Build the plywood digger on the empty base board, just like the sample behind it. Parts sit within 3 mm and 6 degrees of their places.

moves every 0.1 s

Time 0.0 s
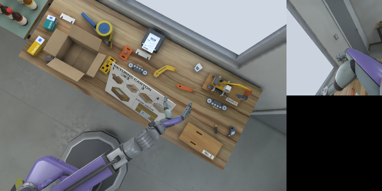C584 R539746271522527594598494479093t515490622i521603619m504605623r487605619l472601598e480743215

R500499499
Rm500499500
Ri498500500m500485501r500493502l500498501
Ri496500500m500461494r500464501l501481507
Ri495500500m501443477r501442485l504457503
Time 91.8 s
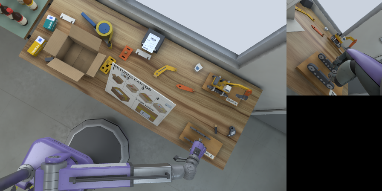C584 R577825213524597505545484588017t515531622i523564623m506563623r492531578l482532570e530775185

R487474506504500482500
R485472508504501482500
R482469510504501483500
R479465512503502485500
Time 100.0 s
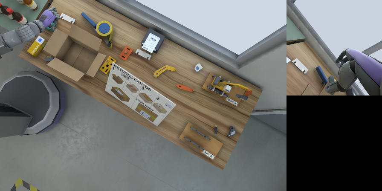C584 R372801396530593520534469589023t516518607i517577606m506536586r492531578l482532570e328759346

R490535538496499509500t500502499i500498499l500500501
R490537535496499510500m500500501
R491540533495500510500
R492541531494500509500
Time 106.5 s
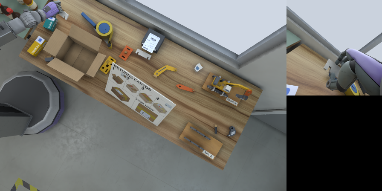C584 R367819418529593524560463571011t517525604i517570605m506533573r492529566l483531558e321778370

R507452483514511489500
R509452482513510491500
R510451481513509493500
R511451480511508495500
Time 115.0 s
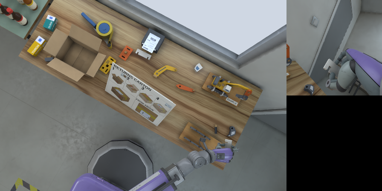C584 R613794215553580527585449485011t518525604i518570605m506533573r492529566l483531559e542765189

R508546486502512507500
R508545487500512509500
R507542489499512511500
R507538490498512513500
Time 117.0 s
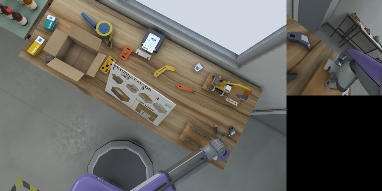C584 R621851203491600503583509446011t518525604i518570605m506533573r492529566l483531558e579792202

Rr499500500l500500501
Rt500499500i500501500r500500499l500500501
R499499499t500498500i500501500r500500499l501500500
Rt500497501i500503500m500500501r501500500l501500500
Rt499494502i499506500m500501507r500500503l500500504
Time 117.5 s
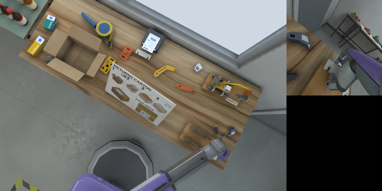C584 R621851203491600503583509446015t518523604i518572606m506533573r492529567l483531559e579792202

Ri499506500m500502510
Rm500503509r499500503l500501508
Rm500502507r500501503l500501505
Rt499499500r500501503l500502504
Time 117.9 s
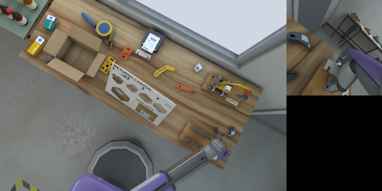C584 R621851203491600503583509446024t517518606i517578605m506535584r492529572l482531565e579792202

R500498500m500501503r500501503l500501502
R500493500r499501503l500501502
R499488500r499501503l500500502
R499484500r500501503
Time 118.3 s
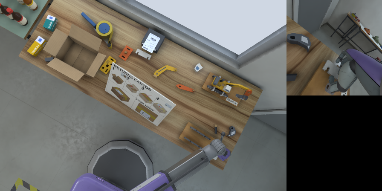C584 R621849203491600503583509446025t516517606i517578605m506536587r491531576l481532568e579790202

R499484500
R500489499l501500503
hold
hold
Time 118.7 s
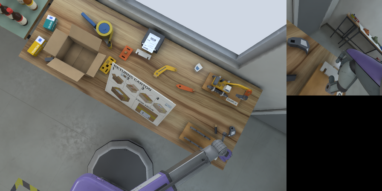C584 R621844203491600503583509446025t516517606i517578605m506536587r492531578l482532570e579786202

hold
Rt500499501i499502502
Rt501496505i500507508m499506511
Rt503487512i502516513m498522527
Rt500479513i504522510m499552534
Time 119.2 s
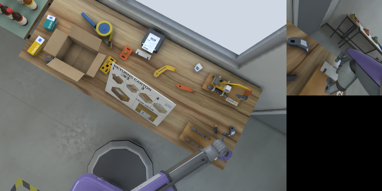C584 R621844203491600503583509446046t518509615i517591617m505550607r492531578l482532570e579786202

Rt496478510i506516505m501558524
Rt499486504i506508501m502544509
Rt501493501i504503500m501523500
Rt500498500
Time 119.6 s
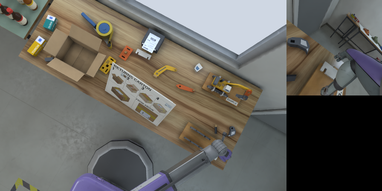C584 R621844203491600503583509446093t517491622i524604619m506603623r492531578l482532570e579786202

Rm500503499
R500498499500500501500t499504500i500497501m500497500
R500497498501501503500t499507500i500494502m500493500
R501495497502501504500t500510500i500491503m500490500
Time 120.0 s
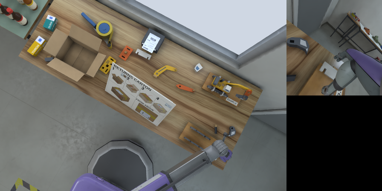C584 R621844202488599504583512445089t515496622i524600620m506600623r492531578l482532570e580785201

R501495497503501505500t500510500i500490503m500489500
R502495496503502506500t500510500i500490502m500489500
R503494494505502508500t500511500i500489501m500489500
R503493494506502509500t500509500i500489501m500489500
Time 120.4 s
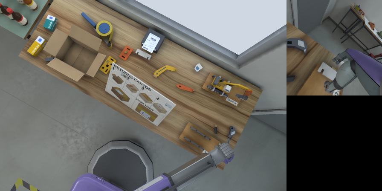C584 R622842201479597510580523444063t515508622i524586623m506586623r492531578l482532570e585782198

R503493493506502510500t500507500i500489500m500489500
R503494493506502511500t500506500i500489500m500489500
R503495494507501511500t500506500i500491500m500489500
R504496493508500511500t500506500m500494500
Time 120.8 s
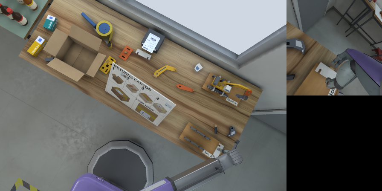C584 R623840199465592519574540445041t515516623i524573623m506572623r492531578l482532570e594778193

R503496493508500511500t500507500i500494500m500495500
R503497493509500511500t500508500
R503498494509500511500t499505500i500498500m500499500
R503499494509500511500t500506498i499495499m500495498r500500498l500500499
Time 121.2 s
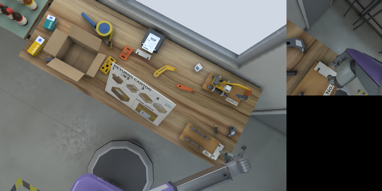C584 R624838196451582530566558452030t515524623i524569623m506569623r492531578l482532570e603777185

R502500495508499510500t500502500i500499500m500499500r499500500l500501500
R502501496508498509500t500502500
R502502496508498509500l500500501
R501503496507499508500
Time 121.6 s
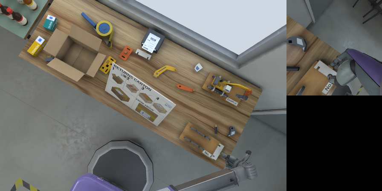C584 R624839195440570538558571460026t515526622i524568623m506568623r491532578l481532570e611779178

R500504498505499505500
R500504499504500504500
R500505499503500503500
R500506499502500502500
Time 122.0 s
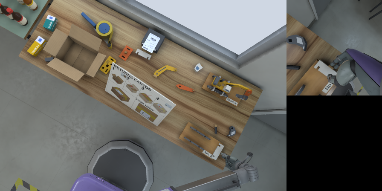C584 R624841195436565541554576464026t515527622i524568623m506568623r491532579l481532570e615782175

R499506500
R499506500
R499506500
R499507500
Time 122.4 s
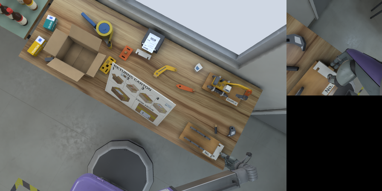C584 R624844195435564541554577465026t515527622i524568623m506568623r491532579l481532570e616785175

R499509500
R499510500
R499509500
R497505502
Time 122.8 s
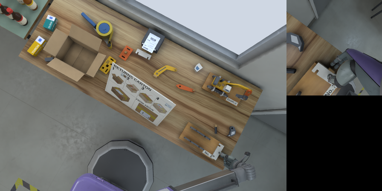C584 R624848195435564541554577465026t515527622i524568623m506568623r491532579l481532570e616789175

R493502504
R491500505
R490499505
R492497505
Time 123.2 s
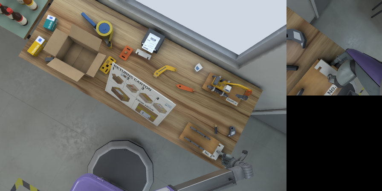C584 R621849197435564541554577465026t515527622i524568623m506568623r491532579l481532570e613789176

R495495503
R498493501t500502500i500499500m500499500
R499493499
R499493500i500498500
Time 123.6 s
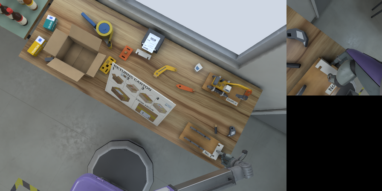C584 R620846197435564541554577465024t515528622i524567623m506567623r491532579l481532570e612788177

R497494501t500506498i500496499m500496499r501499498l501500499
R496494502t500502500i500497500m500498500r500500499l501500500
R496494502t500503499m500498499
R496494502t500505498i499497499m500496498r500500498l501500499
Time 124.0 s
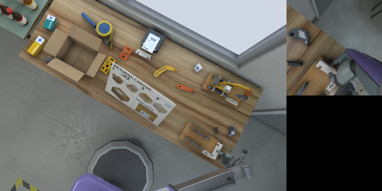C584 R619844198436564541554577465018t515532621i524564623m506565623r491531578l482532570e610786178

R496495502t500507498i499495499m500495498r500499496l501500498
R497496501t500507498l501500497
Rt500497502i501501500m500501501r500500501l500501502
R499499500t500500501i500501500m500500501
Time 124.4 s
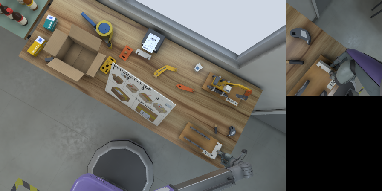C584 R618843199435564541554577465011t515536621i523561622m506562622r491531577l482532569e610785178

Rt501508497i499496499m500496499r500500498l501500499
Rt502514494i499492498m500493497r500499496l502499496
Rt499495502i501503501m500501501r500500501l500500502
Rt499497502i500503501m500501501r500500502l500501503
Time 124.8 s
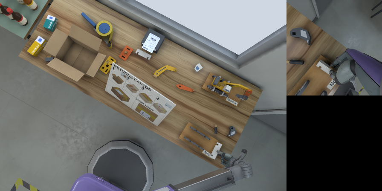C584 R618843199435564541554577465008t516538620i524561622m506561622r491531577l482532568e610785178

Rt500503500i499500500m500499500r500500498l501500500
Rt501508497i499497499m500496498r500499496l502499496
Rt501507498i500497499m500497499r500499496
Rt500503499r500499496l502500496
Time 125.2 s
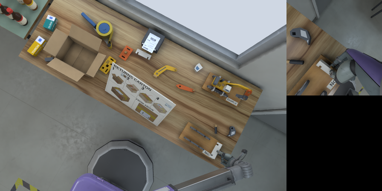C584 R618843199435564541554577465005t516540620i523561622m506560622r492530574l483531565e610785178

Rr500499496l501500496
Rr500499496l501499496
Rt500502499r500499496l500500497
R500496500i500499500r500499496
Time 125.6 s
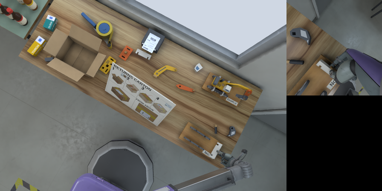C584 R618843199435564541554577465005t516540620i523560622m506560622r492529570l483531560e610785178

R500491500r500500496
R499485500
R498482500499500499500t500502500
R496479502496500496500r500501498
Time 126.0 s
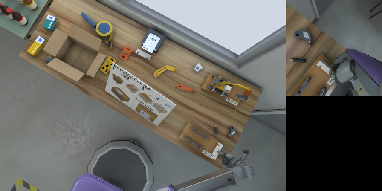C584 R618837199436566540555575464006t516539621i523561622m506560622r492529567l483531559e609780178

R492476505492502491500
R485475509489503486500t500503499
R478475513486503482500
R472478517485502479500
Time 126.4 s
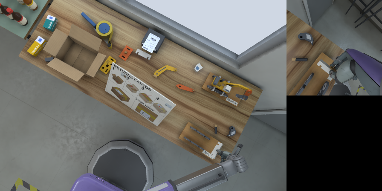C584 R612828203454583530567555450006t516540621i523561622m506560622r492529567l483531559e594769187

R470482519486501478500
R468486519487499478500
R466491520487498478500
R467496520489497478500
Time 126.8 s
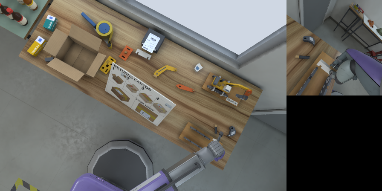C584 R600824210483598512580521444006t516540621i523561622m506560622r492529567l483531559e566766202

R469502519491495478500i500498500
R474507515492495481500
R482513510494495486500
R491512506496497492500t500504499
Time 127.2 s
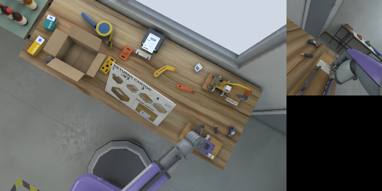C584 R591827215507600501586495449005t516540621i523560622m506560622r492529567l483531559e544773209

R497507502
R499503500
R500501499500500500500i500498500m500497500
hold
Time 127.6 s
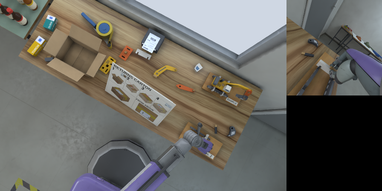C584 R591829216509600500586493450005t516540621i524560622m506560623r492529567l483531559e542776210

hold
hold
Rt500505498i499497499
hold
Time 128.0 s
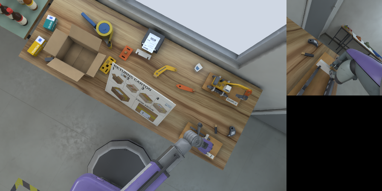C584 R591829216509600500586493450005t516540621i523560622m506559623r492529567l483531559e542776210

hold
hold
hold
R499501499500500501500
R500503499500500503500
